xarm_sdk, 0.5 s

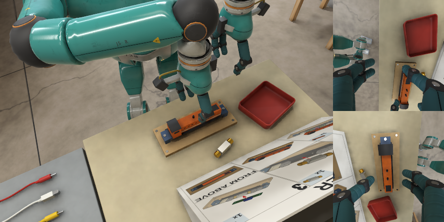R 476 114 964, 0 0 -100, -95 -30 0, 58, tips 0 -38 146, 12 36 147, -12 36 147. L 368 224 981, 1 0 -100, 95 31 1, 56, tips 0 37 145, 12 -36 146, -12 -36 146. Base. Camera 786 51 1423, -55 0 -83, 13 99 -9
right.set_servo_cartesian([476.3, 114.4, 964.4, 179.8, 0.3, -72.6])
right.set_gripper_position(388)
right.move_thumb(0.0, -38.2, 145.7)
right.move_index(11.5, 36.4, 146.8)
right.move_middle(-11.5, 36.4, 146.8)
left.set_servo_cartesian([367.8, 224.5, 980.7, 179.5, 0.2, 107.8])
left.set_gripper_position(381)
left.move_thumb(0.0, 37.4, 145.4)
left.move_index(11.5, -36.1, 146.5)
left.move_middle(-11.5, -36.1, 146.5)
base.move(0.0, 0.0, 0.0)

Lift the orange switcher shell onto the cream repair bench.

right.set_servo_cartesian([478.5, 115.4, 944.9, 180.0, 0.3, -72.2])
right.set_gripper_position(274)
right.move_thumb(0.0, -30.5, 144.7)
right.move_index(11.5, 29.9, 145.9)
right.move_middle(-11.5, 29.9, 145.9)
left.set_servo_cartesian([367.8, 224.9, 980.4, 179.6, 0.2, 107.7])
left.set_gripper_position(384)
left.move_thumb(0.0, 37.8, 145.4)
left.move_index(11.5, -36.5, 146.5)
left.move_middle(-11.5, -36.5, 146.5)
base.move(-0.1, 0.0, 0.0)
